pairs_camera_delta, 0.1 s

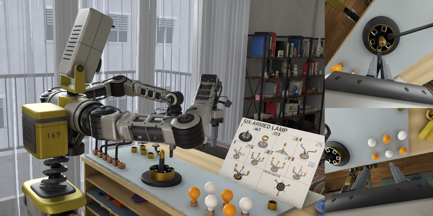R 157 118 1273, -3 98 18, 64 16 -75, 60. L 44 166 1526, -4 98 18, 34 -16 93, 11. Base. Camera 613, 3 -98 -18

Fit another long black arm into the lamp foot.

R: position x=+0 y=+0 z=+0 | L: position x=-1 y=+12 z=+3 rotation rx=+0.1 ry=-0.1 rz=-0.3 grip=-11 | base forward=+0 left=+0 turn_left=+0.0
